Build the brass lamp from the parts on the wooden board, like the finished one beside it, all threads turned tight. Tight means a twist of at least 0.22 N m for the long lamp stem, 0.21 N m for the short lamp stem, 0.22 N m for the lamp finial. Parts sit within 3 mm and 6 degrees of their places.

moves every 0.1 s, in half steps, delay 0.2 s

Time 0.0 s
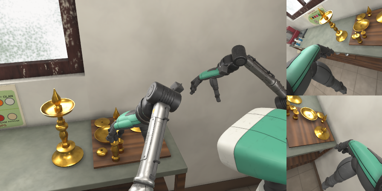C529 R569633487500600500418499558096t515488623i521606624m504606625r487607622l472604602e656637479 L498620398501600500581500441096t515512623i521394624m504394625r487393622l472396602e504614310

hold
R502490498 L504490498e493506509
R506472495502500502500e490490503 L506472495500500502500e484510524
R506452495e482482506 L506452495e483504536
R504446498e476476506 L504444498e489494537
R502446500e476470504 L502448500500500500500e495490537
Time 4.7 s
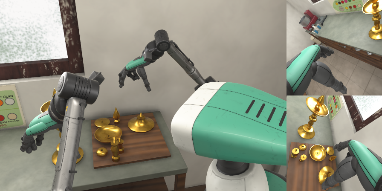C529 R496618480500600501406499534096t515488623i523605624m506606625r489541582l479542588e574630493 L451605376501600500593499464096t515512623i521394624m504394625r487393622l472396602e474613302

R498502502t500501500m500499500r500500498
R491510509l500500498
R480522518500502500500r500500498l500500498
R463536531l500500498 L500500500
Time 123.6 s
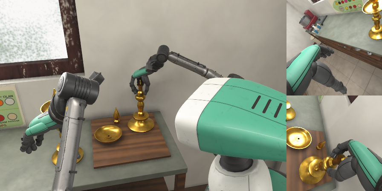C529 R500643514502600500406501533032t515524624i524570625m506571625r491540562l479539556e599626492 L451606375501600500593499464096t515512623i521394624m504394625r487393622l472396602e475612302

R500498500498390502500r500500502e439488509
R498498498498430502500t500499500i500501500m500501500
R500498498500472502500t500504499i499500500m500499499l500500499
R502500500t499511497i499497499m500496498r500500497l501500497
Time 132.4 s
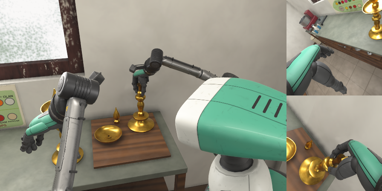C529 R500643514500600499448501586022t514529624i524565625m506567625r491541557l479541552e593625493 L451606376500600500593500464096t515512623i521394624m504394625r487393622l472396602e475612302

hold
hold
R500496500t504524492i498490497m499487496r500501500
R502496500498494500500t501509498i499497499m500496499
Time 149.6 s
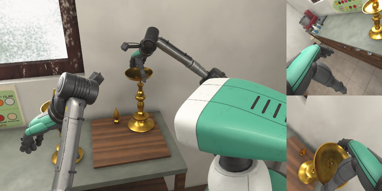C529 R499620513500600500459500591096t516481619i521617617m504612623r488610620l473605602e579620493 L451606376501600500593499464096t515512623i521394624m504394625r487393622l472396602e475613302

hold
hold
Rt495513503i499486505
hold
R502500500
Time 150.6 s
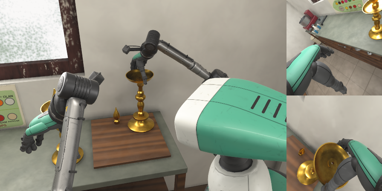C529 R499623514500600500459500591096t515480619i521617617m504612623r488610620l472606601e582622493 L451606376501600500593499464096t515512623i521394624m504394625r487393622l472396602e475612302

R500508500
R500506500
R500508500
R500506500t497514504r501492503
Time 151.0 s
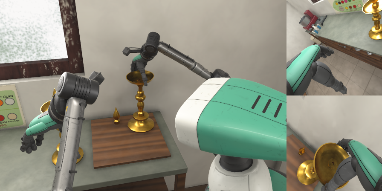C529 R499626514500600500459500591096t515480619i521616617m504611623r488610620l472606601e584621493 L451605376500600500593500464096t515512623i521394624m504394625r487393622l472396602e475612302

R500506500
R500506500
R500506498
R500504498
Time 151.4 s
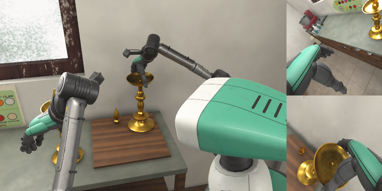C529 R499628515500600500459500591096t515479619i521616618m504611623r488610620l472606601e584622493 L451606376501600500593499464096t515512623i521394624m504394625r487393622l472396602e475612302

R500502498
R500502498t498515504m500492501r502494502
R500504500
R500496500
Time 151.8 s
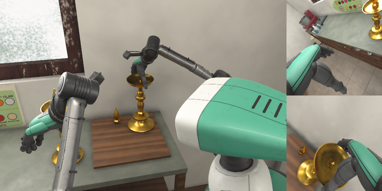C529 R499629514500600500459500591096t514479619i521616618m504611623r488610621l472606601e585622493 L451605375500600500593500464096t515512623i521394624m504394625r487393622l472396602e475612302

hold
hold
hold
hold
hold
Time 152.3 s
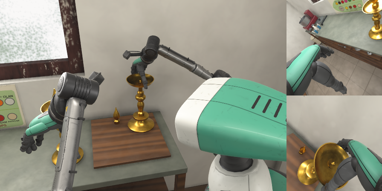C529 R499629514500600500459500591096t515479619i521616618m504611623r488610621l472606601e585622493 L451606376501600500593499464096t515512623i521394624m504394625r487393622l472396602e475612302

R498500500t498511503i500491504m500494501r501495501
Rt499504501i500497501m500498500r500498501l500501500
Rt500499500i500500499m500501500r500501500
Rt500499499i500501499m500501499r500501499l500501499
Rt500498499i500502499m500502499r501501499l500502498
Rt498499498i500502498m500502498r501502498l500503498
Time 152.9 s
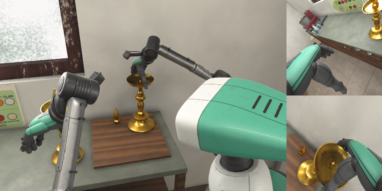C529 R499629514500600500459500591096t515477618i521617617m504612623r487612620l472606601e585622493 L451605375500600500593500464096t515512623i521394624m504394625r487393622l472396602e475612302

Rt500495496i500505496m500507495r501507495l500507495
Rt501490492i500510492m500510492r500511492l499513489
Rt501493495i500507495m500510493r500508494
Ri500503498r500507494
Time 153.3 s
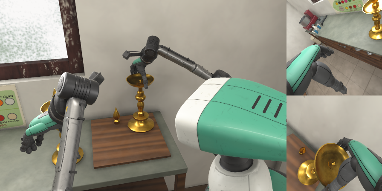C529 R499629514500600500459499591096t514473614i521621613m504617619r488616616l472612597e585622493 L451606375501600500593499464096t515512623i521394624m504394625r487393622l472396602e475612302

R502498498i500498502l499502498
R502488498t500501501m500501499
R500478500
R500468500
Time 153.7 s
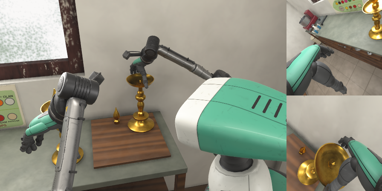C529 R499628514500600500459500591096t515468611i521625611m504625613r488625609l470621588e584622493 L451606375501600500593499464096t515512623i521394624m504394625r487393622l472396602e475612302

R500464500
R500466498
R502474500
R502486500
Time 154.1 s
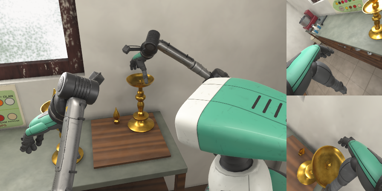C529 R499622514500600500459500591096t515468611i521625611m504626613r488626609l470621588e581620493 L451606375501600500593500464096t515512623i521394624m504394625r487393622l472396602e475612302

hold
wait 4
Rt501502502i501498503m500499501r499498501
Rt502507505i502492507m501494504r499480507l501494506
Rt502513509i502486511m502488509r500436498l503463518
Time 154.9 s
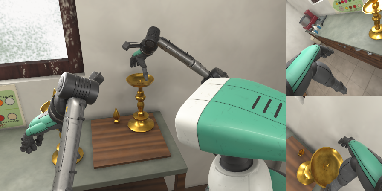C529 R499620514500600500459499591096t515468611i521625611m504626613r488626609l470621588e580620493 L451606375501600500593499464096t515512623i521394624m504394625r487393622l472396602e475612302

Rt499516509i502485509m502486510r502424472l507428503
Rt500512506i501489506m501487508r503445455l507430468
Rt499507503l505461457
Rr501496485
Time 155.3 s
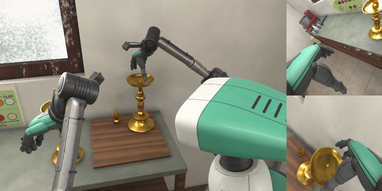C529 R499620514500600500459499591096t516481620i523612622m506614621r488561605l474577606e580620493 L451606375501600500593499464096t515512623i521394624m504394625r487393622l472396602e475612302

hold
R500496500r500500498
R500482500r500500498l501500498
R498466500500502500500t500502501i500497501m500497500r500500498
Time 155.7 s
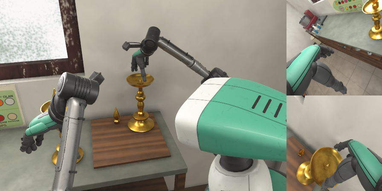C529 R499620514500600500459499591096t515488623i524606624m506607625r490540570l479538563e580620493 L451606375501600500593499464096t515512623i521394624m504394625r487393622l472396602e475612302

R486452501500510498500r500500498l500500498
R472452504500518498500t500505501r500500498l500501498
R458480506500528496500t500503501i500497501r500500498e436466482
R450512506501534494500t500507502i500496501m500496500r500500498l500500498e440470481
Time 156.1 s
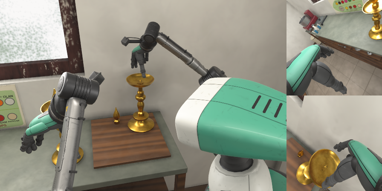C529 R497613515500600500463500593096t515490624i523604625m506604625r490540568l479539561e572616491 L451605375500600500593500464096t515512623i521394624m504394625r487393622l472396602e475612302

R449530509501538492500t500502500i500498500m500498500r500500499l500500499e444476479
R449532511501538492500t500505500i500495500m500493500e437470473
R449532511501538494500t500507499i500491499e437476469
R449532509501538494500t500504499i500495499m501493500l500500501e430478462
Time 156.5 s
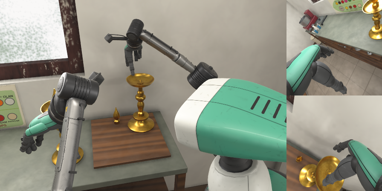C529 R487615516505600499487502599090t515496625i523600626m506601625r490540566l479539559e560610487 L451605376501600500593500464096t515512623i521394624m504394625r487393622l472396602e475612302

R447534509501538494500t500503500i500497500m501495500
R449536509501538494500t500505500i500494500m500493500
R451550508501534494500i500494500m500494500
R457566508501532494500t500504500i500496500m500495500
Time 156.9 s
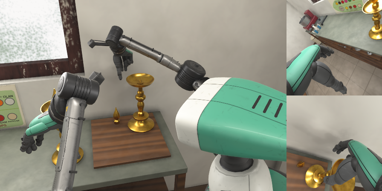C529 R478621518509600497511502599077t515501624i523593625m507593625r490540566l478539560e548607481 L451606375500600500593500464096t515512623i521394624m504394625r487393622l472396602e475612302

R470580507502524496500t500504500i500495500m500495500
R482586504502514498500t500504500m500495500
R494590503t500504500
R498590502t500504500i500498500m500498500l500500499
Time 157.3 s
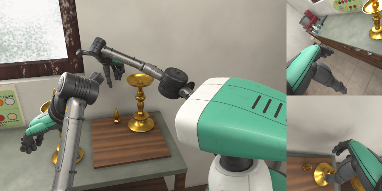C529 R469634519513599495532501595064t515507624i523586625m506586625r490540566l478539560e532610469 L451606375501600500593500464096t515512623i521394624m504394625r487393622l472396602e475612302

R500586502t500511499i500494500m500495499r500500498l501500498
R500578500t500501500i500499500m500499500r500500501l501500500e516532521
R502560498i500502500m500501500r500500501
R502542500l500500501
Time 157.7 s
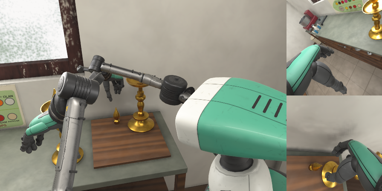C529 R468653520513599495535500594052t515513624i523581625m506581625r490540565l479539559e534619474 L451605376500600500593500464096t515512623i521394624m504394625r487393622l472396602e475612302

R500520500
hold
hold
hold
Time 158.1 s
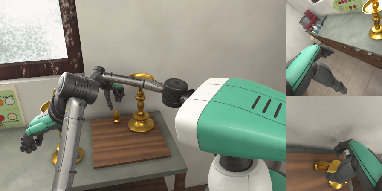C529 R468663520513599495535500594055t515512624i523582625m506582625r490540566l479539560e536623476 L451606375501600500593499464096t515512623i521394624m504394625r487393622l472396602e475612302

R504514500
R504530500i500499500m500499500
R504546500
R502552500t500503500i500497500m500498500
R502548500t500505500i500499500
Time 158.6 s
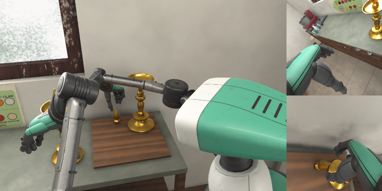C529 R469665520513599495535500594056t515512624i523582625m506582625r490540566l479539560e537625477 L451606375501600500593499464096t515512623i521394624m504394625r487393622l472396602e475612302

R500540500t500511499i500496500m500496500r500500497l500500498
R500530500t500503500i500496500m500496500r499500500l501500500
R500526500t500504500r500500501l501500500
R500514500500500502500t500512498i500493499m500493499r500500498l500500498
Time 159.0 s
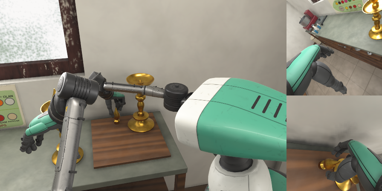C529 R469675520513599495535500594047t515517624i523580625m506580625r490540565l479539559e537629477 L451606375501600500593499464096t515512623i521394624m504394625r487393622l472396602e475612302

Rt500501500i500499500m500499500r501500500l500500501
R502500500t500495500r500500501l500500501
Rt500496501i500499501m500498501
Rt500498500i500496500m500496500
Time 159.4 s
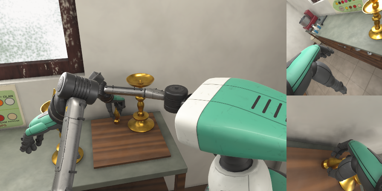C529 R468679520512599495535501594034t515525624i523573625m506574625r490540564l479539558e538631478 L451606375501600500593499464096t515512623i521394624m504394625r487393622l472396602e475612302

Ri500495500m500495500
Ri500494500m500495500
Ri500495500m500495500
Ri500497500m499500500
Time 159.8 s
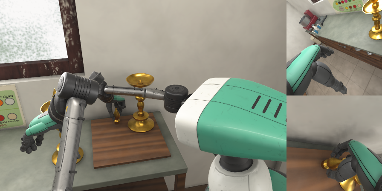C529 R469679520512599495535501594036t515520624i523571625m506571625r490540566l479539560e538631478 L451606375501600500593499464096t515512623i521394624m504394625r487393622l472396602e475612302

Rt500505500i500498499m500498499r500500499
Rt501513498i500494498m500495498r500500497l500500498
Rt501521495i499490497m500491496l501500497
Rt501520494i499490497m500490496r500500497
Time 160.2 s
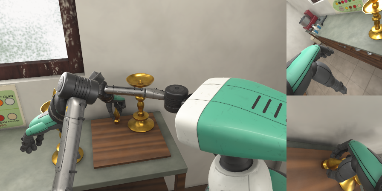C529 R469679520512599495535501594031t515522624i523568625m506568625r490540565l479539560e538631478 L451606375501600500593499464096t515512623i521394624m504394625r487393622l472396602e475612302

Rt501520495i498488497m500489497r500500497l501501497
Rr500500497
Rt502519495m499489496r500500497l500500498
Ri499489497r500501497l500500498
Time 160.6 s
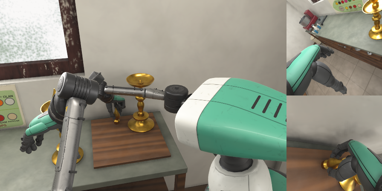C529 R469679520512599495535501594027t515525624i524567625m507568625r490540562l479540556e538631478 L451606375501600500593499464096t515512623i521394624m504394625r487393622l472396602e475612302

hold
R500496500t502520494r500501498l500501498
R500482500
R500462498
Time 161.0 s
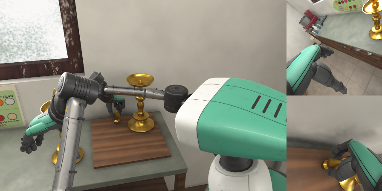C529 R469679520512599495535501594027t515525624i524566625m506567625r490541558l479540553e538631478 L451606375501600500593499464096t515512623i521394624m504394625r487393622l472396602e475612302

R500434498r499501499l500501499
R502410498e495458494
R502394498e491448489
R502388498r500501499l500500499e486448483
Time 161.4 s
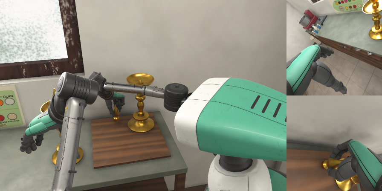C529 R468670520512599495535501594027t515525624i524566625m506567625r490542557l478541552e537626477 L451606376501600500593499464096t515512623i521394624m504394625r487393622l472396602e475612302

R500388498e482450476
R500388498e477448468
R502386498e472444458
R506386497e469444447
